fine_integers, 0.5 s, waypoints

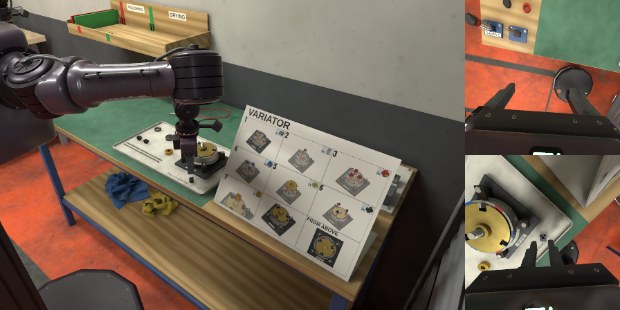R 386 -309 62, 0 0 -100, -78 -63 0, 22. L 359 452 281, 0 0 -100, 0 -100 0, 110. Base. Camera -254 -843 661, 71 43 -56, 52 -86 0
38634,-30854,6187,28307,-13589,-48,2168,35932,45201,28107,31405,0,-38,11000,0,0,0

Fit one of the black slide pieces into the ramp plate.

38544,-30893,2401,28475,-13214,-68,2168,35996,45234,28067,31400,1,-40,11000,6,17,1
